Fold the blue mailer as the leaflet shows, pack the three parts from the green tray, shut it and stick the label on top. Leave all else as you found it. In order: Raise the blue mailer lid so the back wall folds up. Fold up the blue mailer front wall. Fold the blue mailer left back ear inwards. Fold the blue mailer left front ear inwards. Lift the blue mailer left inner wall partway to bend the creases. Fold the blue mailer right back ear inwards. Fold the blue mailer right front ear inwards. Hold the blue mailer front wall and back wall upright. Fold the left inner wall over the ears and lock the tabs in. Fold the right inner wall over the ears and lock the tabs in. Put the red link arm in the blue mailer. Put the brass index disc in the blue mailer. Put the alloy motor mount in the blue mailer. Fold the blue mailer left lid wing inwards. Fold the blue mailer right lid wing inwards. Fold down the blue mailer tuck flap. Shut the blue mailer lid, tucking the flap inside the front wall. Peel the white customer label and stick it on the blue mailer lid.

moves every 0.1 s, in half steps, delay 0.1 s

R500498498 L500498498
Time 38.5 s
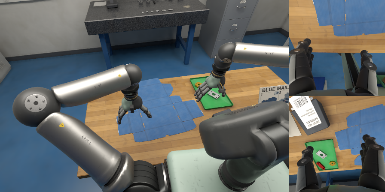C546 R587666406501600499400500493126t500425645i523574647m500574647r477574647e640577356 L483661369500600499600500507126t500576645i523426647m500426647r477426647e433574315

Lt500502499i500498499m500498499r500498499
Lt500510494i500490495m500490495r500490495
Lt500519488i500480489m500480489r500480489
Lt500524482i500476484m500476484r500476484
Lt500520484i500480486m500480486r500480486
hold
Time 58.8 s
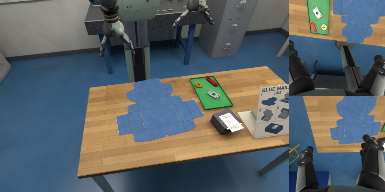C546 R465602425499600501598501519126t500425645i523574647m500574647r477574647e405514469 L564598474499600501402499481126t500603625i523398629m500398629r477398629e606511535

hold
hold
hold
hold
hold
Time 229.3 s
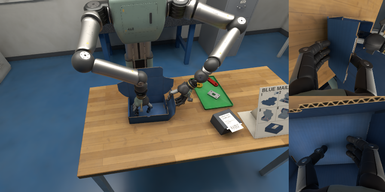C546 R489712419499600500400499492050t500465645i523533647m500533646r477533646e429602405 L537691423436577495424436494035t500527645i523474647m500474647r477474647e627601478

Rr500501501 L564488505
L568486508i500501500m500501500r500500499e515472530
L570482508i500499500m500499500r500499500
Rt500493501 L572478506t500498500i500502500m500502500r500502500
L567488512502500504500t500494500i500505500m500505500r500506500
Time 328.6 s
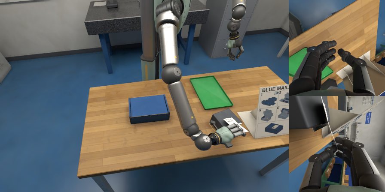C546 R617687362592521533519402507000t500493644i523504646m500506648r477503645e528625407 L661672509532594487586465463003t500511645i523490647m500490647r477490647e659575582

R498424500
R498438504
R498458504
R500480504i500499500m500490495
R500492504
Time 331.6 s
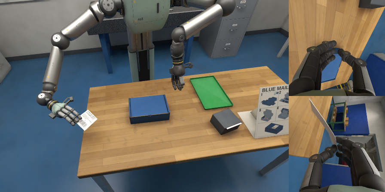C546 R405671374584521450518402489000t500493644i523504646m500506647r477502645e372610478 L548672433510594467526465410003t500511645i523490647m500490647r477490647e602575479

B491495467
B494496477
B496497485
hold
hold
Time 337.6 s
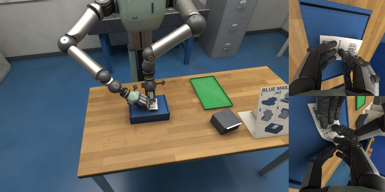C546 R498690410576564488563423491000t500492645i523501645m500506647r477502645e390609461 L504694425503594466511466407001t500511645i523491646m500492645r477493645e565591464

R504494500t500499500i500501500m500501500 L504518502
R506492499r500501500 L504518500r500493504
R506492499t500501500 Li500496502m500493503r500492504
R506492497t500501499 Li500495503m500492504r500490505
R508492497500498502500t500501499i500504501m500501500r500502500 Lt500501501m500491504
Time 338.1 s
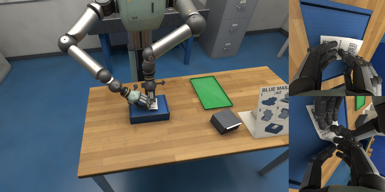C546 R499689411576564488564423490000t500489645i523500644m500507648r477503645e390609461 L504694425503594466511465407000t500511644i523493645m500493645r477494645e565591464

R512492497501490512500t500498499i500508501m500505500r500505500 Li500494503r500489505
R515494496501482522500t500494498i500516501m500509499r500510501 Li500494503m500490504r500488505
R515496496501478526500t500490498i500523502m500511499r500513501 Lr500488505
R515498496501478528500t500489498i500525504m500510500r500512502 Li500493504m500489504r500487505
R514498498499476528500t500491498i500531505m500506500 Lr500487505
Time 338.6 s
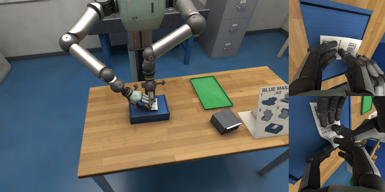C546 R499689410567574497574433497015t500481645i523502641m500514647r477511645e397604455 L504694425503594465512465407001t500512645i523492645m500493645r477493645e566591464

R516498498497474530500t500494498i500532505 Lt500501500i500492504m500488504r500486505
R515500496494470532500i500533505r500502500e582456465 Lm500488505
R512500497493468529500t500498499i500531504e586456466 Li500489504m500487505r500485505
R507500495491466529500t500500499i500531504r500501500 Lt500504500m500486505
R503500492489464527500t500501500i500530504 Li500486505r500483506
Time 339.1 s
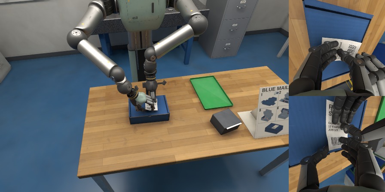C546 R499691408547587511585451520029t500474644i523515644m500520647r477519647e414595446 L505694425502593464514464408000t500508645i523495645m500493645r477493645e568591465

R499498490490470521500 Lt500506501i500485506m500484506
R499500492492478515500t500503501i500519502 Li500485505m500484506r500483506
R495500489495488509500t500504501i500513501 L492518503t500505501i500485505r500483506
R493498487497496506500i500506501 Li500485504m500484505r500483505
R495498491i500499501 Lt500504500i500485504m500484505r500483505
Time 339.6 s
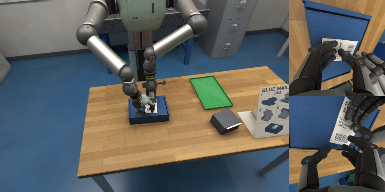C546 R497690404532593516584464541026t500476644i523538648m500520647r477520647e428589443 L505694425503593464512464408003t500512645i523492646m500491646r477491646e566591464

Ri500493500 L493520505504502498500t500502500i500485504r500482505
Ri500485499 Lt500499500m500484505
Ri500484498 Lt500497500
Ri500487498
hold
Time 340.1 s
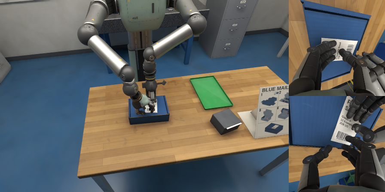C546 R497690403531594515584466542024t500478645i523528648m500520647r477520647e429588443 L505693424504594465511465407006t500514645i523490647m500490647r477490646e566591464

R496500500i500496499
R494502497
hold
hold
R486494498501508494500
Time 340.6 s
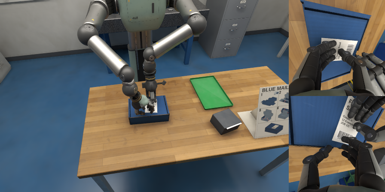C546 R496691403530594515584466542024t500478645i523520647m500520647r477520647e429589443 L505693424504594465511465407005t500512645i523490647m500490647r477490646e566591464

R472490499502516486500
R456488497504522478500 Lm500485504
R450484496505526474500
R446482496507528473500
R448484498509528473500
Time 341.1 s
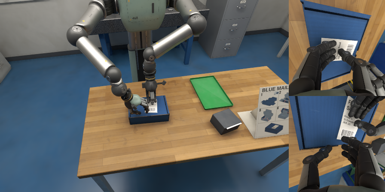C546 R489688402545589511584454527024t500478645i523520647m500520647r477520647e411591446 L505693424504594465511465407005t500512645i523490647m500490647r477490646e566591464

R453488509509524475500
R462494520508518479500
R477500526506510487500
R491508525
R498528518e500510502
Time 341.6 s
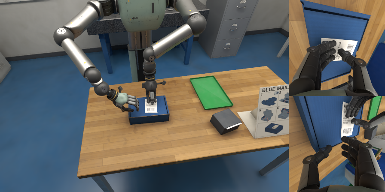C546 R478685405564577506577436508024t500478645i523520647m500520647r477520647e391597456 L505693424504594465510465407005t500512645i523489647m500489647r477490646e566591464

R501542506e512516497 Li500488503r500484505
R502536500e515516496 Li500489503m500487504
R500520498
hold
R502506502 Li500490504
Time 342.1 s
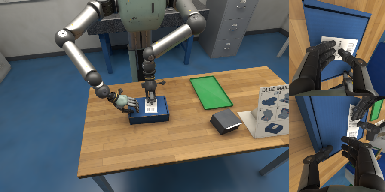C546 R478692407564577506576436507021t500481644i523520647m500520647r477520647e391600457 L505693424503594465510465407006t500512645i523488647m500489647r477489647e565591464

Rt500496502 Lm500488505
Rt500495502 Lr500485506
Rt500494503 Li500491504
Rt500493503 L499518506m500488504r500485505
Rt500492503 L498512504
L493512493502502500500i500491503
Rt500491503 L488510479m500489503r500486504
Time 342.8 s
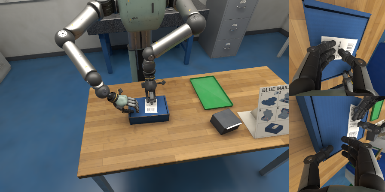C546 R477692407564577506576436508021t500482644i523520647m500520647r477520647e391600457 L504693424504594465510465407006t500512645i523488648m500488648r477488648e565590464

Rt500491503 L488512466500502500500i500494502m500491503
Rt500491503 L493514457i500496501m500494502r500490503e472502497
Rt500490503 L498516451i500498500m500496501r500493502
L502514448i500500499m500498501r500495502
L506514448i500501500m500499501r500496502
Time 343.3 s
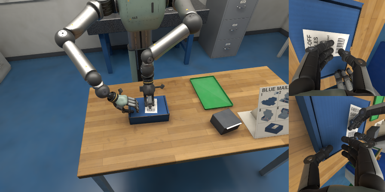C546 R478692407564577506576436508022t500481645i523520647m500520647r477520647e392599456 L501693414503594466509466406011t500512645i523484649m500484649r477484649e560589463

Rt500489503 L507514453i500503500m500500501r500497502
L514512467i500505499m500501500r500498501
Rt500488503 L522510486i500505498m500501500r500498501
L523510509m500501500r500498501
Rt500487503 L521508527m500501500r500498501
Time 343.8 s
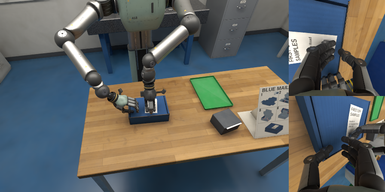C546 R477692407564576506576436507021t500481644i523520647m500520647r477520647e391599457 L503694406502594466509466407007t500512645i523489647m500488648r477487648e558590463

L513506542r500497502
Rt500486503 L506504551m500498500r500496502
L502502555r500495502
Rt500486503 L502502555r500494502
L504504553
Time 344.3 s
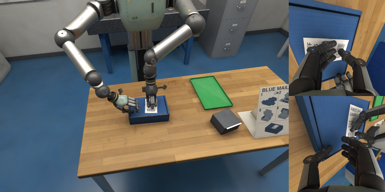C546 R478692407564577506576436508023t500479645i523520647m500520647r477520647e391599457 L505694417503594465509465407004t500512645i523490646m500491646r477492647e564590464

Rt500486503 L504504553r500493502
L504504555
L502504553i500499501r500492502
L502504532i500498501m500496502
Lr500491502
